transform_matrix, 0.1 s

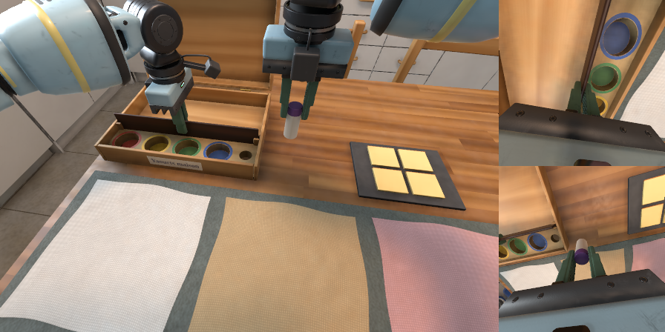R 561 -76 164, 0 0 -100, -16 -99 0, 24. L 645 152 57, 0 -1 -100, -99 17 0, 5. Base. Head 0 50. Camera 236 0 402, 64 0 -77, 0 -100 0
right matrix: 0.987 -0.161 0.002 0.561 -0.161 -0.987 -0.004 -0.076 0.003 0.003 -1.000 0.164; gripper: 0.024
left matrix: -0.166 -0.986 0.003 0.645 -0.986 0.166 -0.005 0.152 0.005 -0.004 -1.000 0.057; gripper: 0.005
base: 0.000 0.000 0.000
head: 0.002 0.871

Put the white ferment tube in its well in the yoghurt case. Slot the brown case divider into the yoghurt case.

right matrix: 0.987 -0.161 0.003 0.561 -0.161 -0.987 -0.004 -0.076 0.003 0.003 -1.000 0.163; gripper: 0.000
left matrix: -0.166 -0.986 0.003 0.645 -0.986 0.166 0.003 0.152 -0.004 -0.003 -1.000 0.057; gripper: 0.027
